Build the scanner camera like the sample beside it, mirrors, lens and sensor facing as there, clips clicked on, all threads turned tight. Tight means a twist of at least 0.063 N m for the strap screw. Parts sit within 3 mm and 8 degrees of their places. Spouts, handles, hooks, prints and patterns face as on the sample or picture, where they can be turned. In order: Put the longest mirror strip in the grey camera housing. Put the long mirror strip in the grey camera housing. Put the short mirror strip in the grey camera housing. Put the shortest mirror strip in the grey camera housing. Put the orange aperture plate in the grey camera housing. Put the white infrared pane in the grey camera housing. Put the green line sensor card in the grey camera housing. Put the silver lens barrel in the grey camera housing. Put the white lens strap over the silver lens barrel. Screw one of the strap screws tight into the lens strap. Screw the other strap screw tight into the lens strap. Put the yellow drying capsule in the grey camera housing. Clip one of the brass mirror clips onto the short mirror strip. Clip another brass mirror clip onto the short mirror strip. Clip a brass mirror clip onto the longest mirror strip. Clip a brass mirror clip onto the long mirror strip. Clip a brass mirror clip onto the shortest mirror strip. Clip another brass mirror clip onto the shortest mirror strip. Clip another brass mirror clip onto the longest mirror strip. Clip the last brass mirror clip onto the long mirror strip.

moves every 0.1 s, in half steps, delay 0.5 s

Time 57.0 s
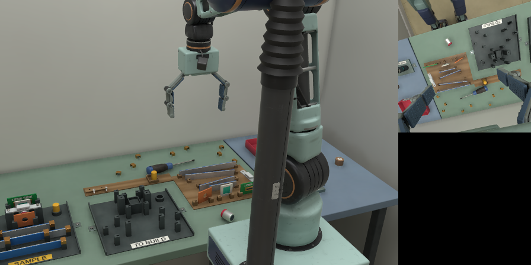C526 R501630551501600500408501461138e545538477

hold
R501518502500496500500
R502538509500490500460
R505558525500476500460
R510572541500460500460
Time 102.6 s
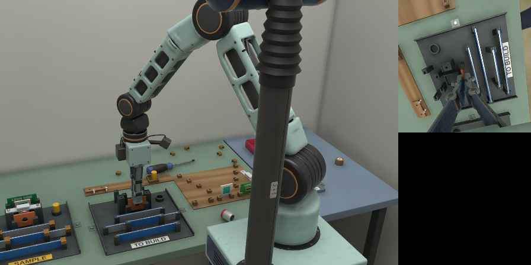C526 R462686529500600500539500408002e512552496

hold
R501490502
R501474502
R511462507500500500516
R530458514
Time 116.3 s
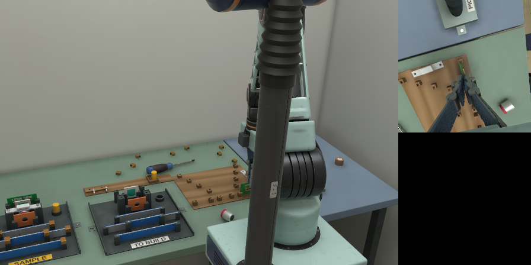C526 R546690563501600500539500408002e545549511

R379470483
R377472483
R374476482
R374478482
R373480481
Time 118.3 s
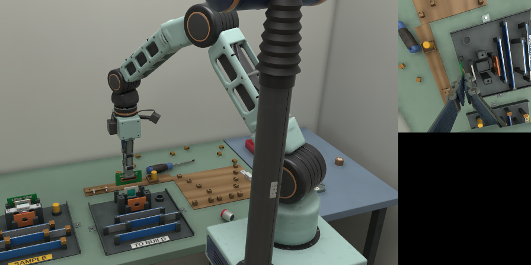C526 R453678550501600500539500408002e508558503

R500510500
R500512500
R501510502
R501510502
R502512499
R500512500
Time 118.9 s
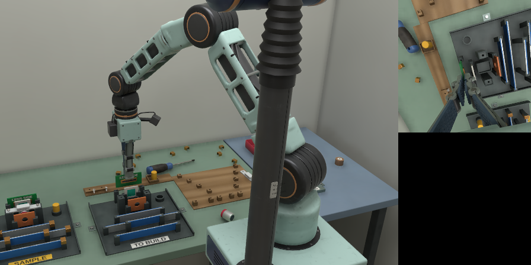C526 R453679550501600500539500408002e508558503

R500510500
R500510500
R500512500
R500512500
R500510500
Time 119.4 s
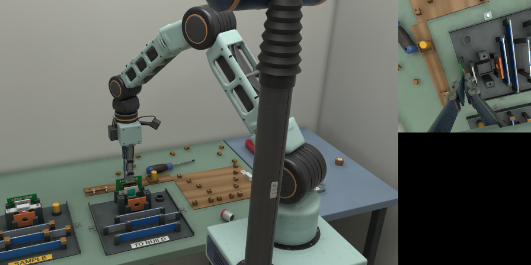C526 R453682550501600500539500408002e507559504

R500508500
hold
R500502500
hold
hold
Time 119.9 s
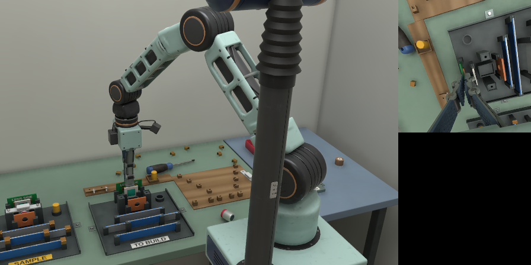C526 R453685550501600500539500408002e505561505

R500502500500500500510
R500502500500500500506
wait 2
R500494500
R500480500
R506470498500502500500
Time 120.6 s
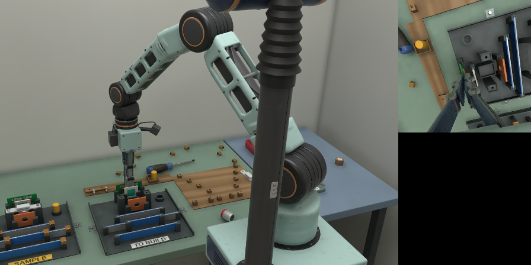C526 R453686550501600500539500408003e505561505

R519468495500508500500
R539474491500518500526
R566482482500530500500
R589488476500540500500
R608494470500550500500
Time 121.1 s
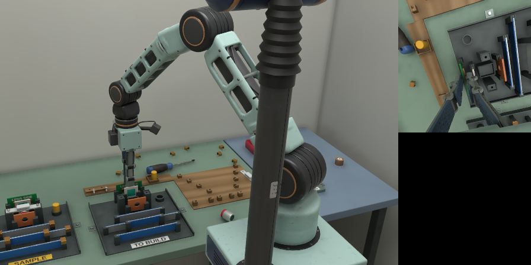C526 R453685550501600500539500408012e506560505

R618500467499554498500
R621504467499556498500
R617506468500554500500
R618510467499554498500
R614512468499552498500
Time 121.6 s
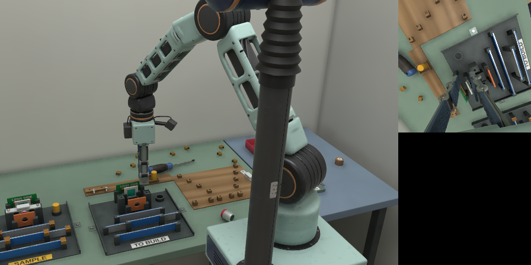C526 R467679546500600501518501402032e515552498

R606514472499548498500
R593516475499544498500
R574516480499536498500
R558516486499526498500
R541514490500518497500
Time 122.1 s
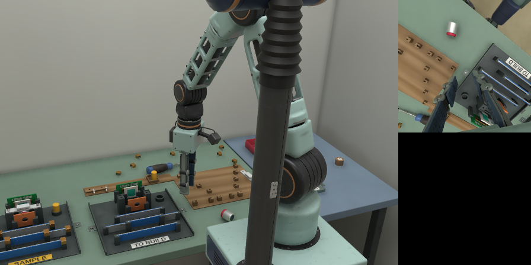C526 R500680537500600501466501406038e530542489

R523512494500510497500
hold
hold
R500500500
hold
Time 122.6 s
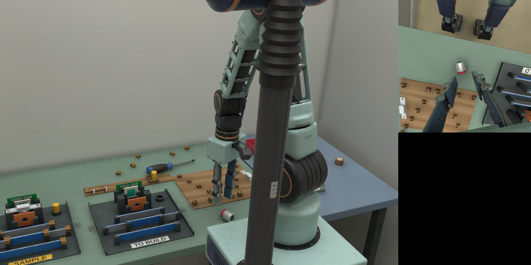C526 R523684530500600500434500425038e539540486

R500506500
R498516501
R500524500
R500526500e477510522
R500524500
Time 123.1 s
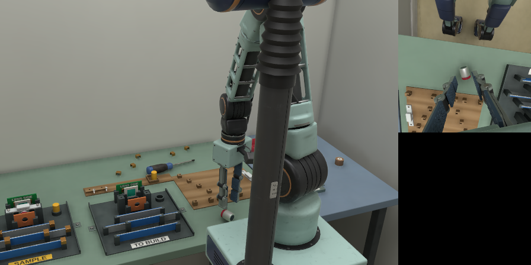C526 R526685529501600500431501428038e539540486

R500520500
R500516500
R500514500
R500516500
R500516500
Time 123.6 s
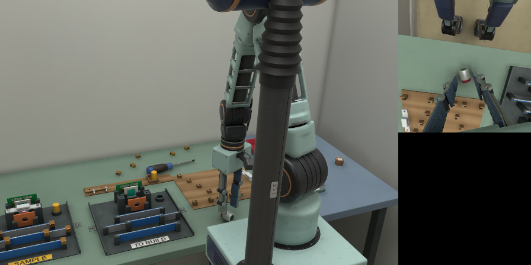C526 R526690530501600500431501428038e535542490

R500512500
R500506500
hold
hold
R500500500500500500462
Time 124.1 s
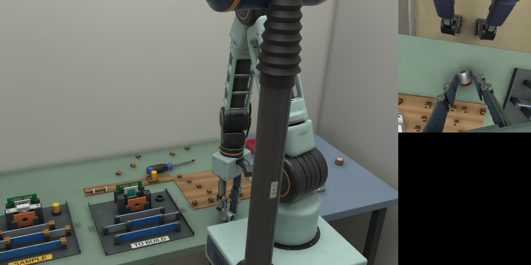C526 R526695529501600500431501428038e532544495

hold
hold
hold
hold
hold
hold
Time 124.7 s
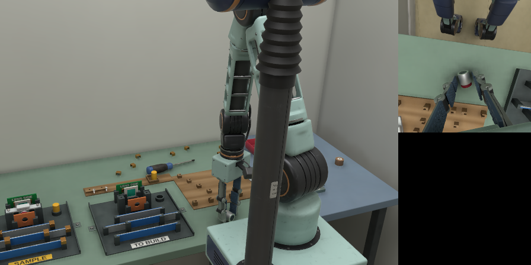C526 R526696529501600500431501428037e532545497

hold
R500486500
R497472500500498500500
R487468500500486500500
R474472503500472500500
R460472505500452500500
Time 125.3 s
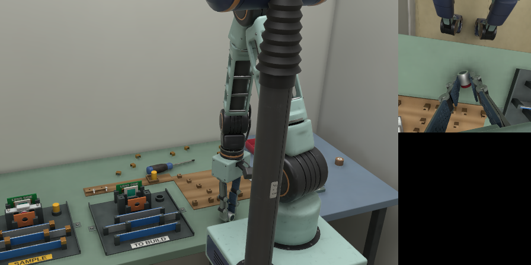C526 R526696529501600500431501428024e532545497

R447470505500436500500
R434468505500424500500
R430470506498420501500
R428472507498418501500
R430474509500418500500
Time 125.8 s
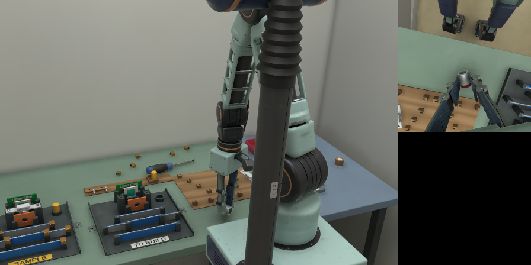C526 R523690530501600500439501421024e534542491

R428476507500418500500
R428478507498416501500
R431482508498418501500
R430484506500418503500
R430486506501418502500e477510513
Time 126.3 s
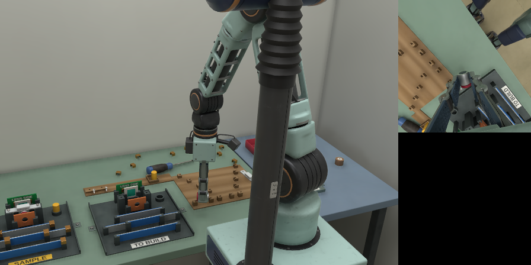C526 R506682532501600500505500400024e534541488

R428488507501416502500e473514517
R428494507500416500500
R431500508500418500500
R434508508500422503500
R440518506500430503500
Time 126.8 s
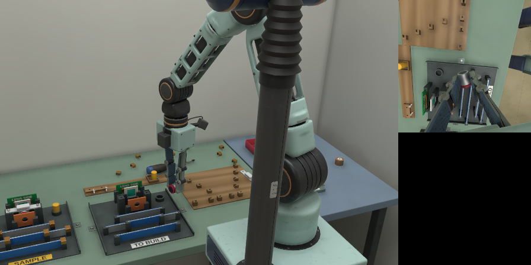C526 R486676534501600500575499433024e530543491

R451530507501444502500
R464536504501458502500
R478536502501474502500
R490530500500490500500
R497516500
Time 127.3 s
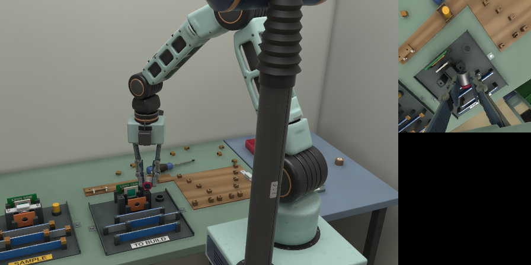C526 R467675536501600500600499505024e522548499

hold
R502500499500500503500
hold
R501500502500500500500
hold
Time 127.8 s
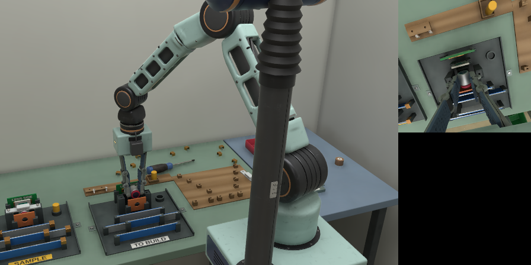C526 R459684537501600500592499539024e516555506

R500504500
R500508500
R500510500
R500510500
R500510500
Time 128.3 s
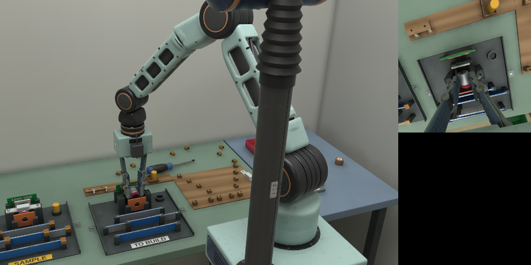C526 R459685537500600500592500539024e516555506

R500508500
R500508500
R500508500
R500506500
hold
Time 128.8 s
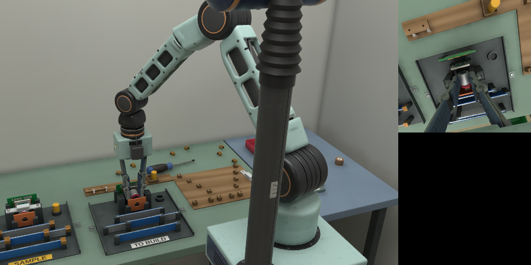C526 R459687537500600500592500539024e515556507

hold
R500504500500500500510
R500504500500500500507
hold
hold
R500494500
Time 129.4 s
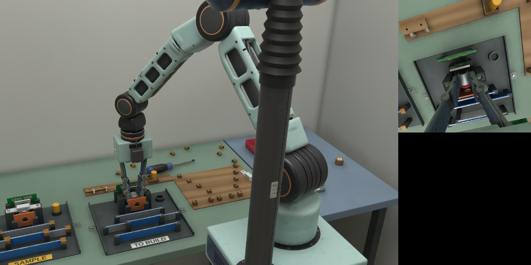C526 R459689537500600500592500539024e514557508

R500478500
R503462500
R507456502501504502500
R516466510500518500497
R532476520499534498500
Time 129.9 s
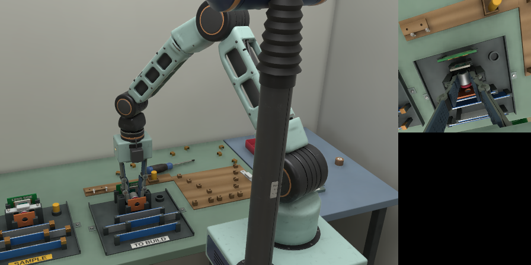C526 R459689536500600500592500539030e514557508

R551482530500550500500e520484483
R565488537500564500500
R574492543500574500500
R578498544499578498500
R579500546499580498500
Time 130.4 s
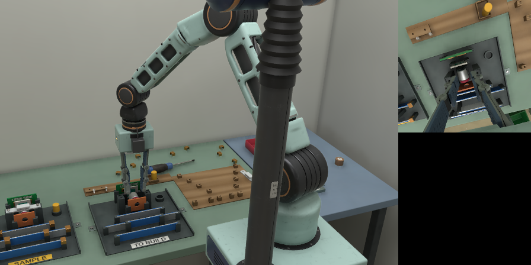C526 R460681537500600500594500533031e518553504

R581502547500580500500
R580504550500580500500
R581506547500580500500
R579508546499580498500
R578508544499578498500
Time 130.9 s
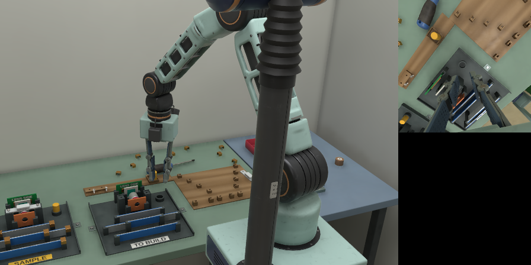C526 R478678548500600500596500473028e525549502

R579508549502578499500e500508516
R578510547502578499500
R577510546502578499500
R581514547499580498500
R579514546500578500500
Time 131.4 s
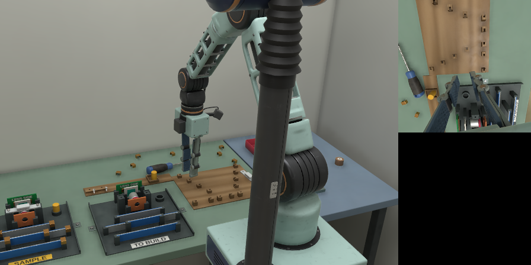C526 R500679560500600500551500414028e530548504

R578514544502578499500
R574514543502574499500
R566516539500566500500
R556516534500556500500
R547514529502546499500e495522525
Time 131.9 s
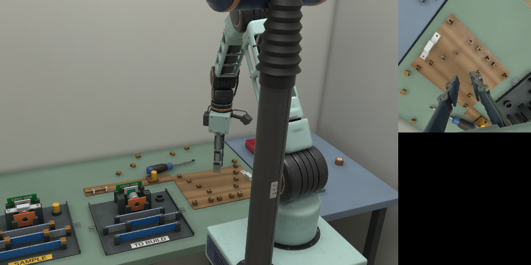C526 R522682574500600500477500403028e531551510

R535512520502534499500
R521512513502522499500
R512510505500512500500
R504504502500506500500
hold
